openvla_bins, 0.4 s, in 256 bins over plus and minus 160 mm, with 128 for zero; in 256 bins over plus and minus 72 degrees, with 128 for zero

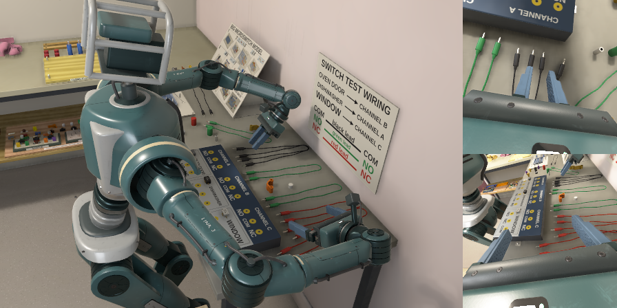R 204 161 1111, -49 -17 86, 86 -27 43, 110. L 82 -38 1597, -62 74 26, -32 -54 78, 27. Base. Camera 1750, 3 -82 -57

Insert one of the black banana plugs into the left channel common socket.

128 128 128 128 128 128 255 124 127 130 128 127 128 62 128 128 128
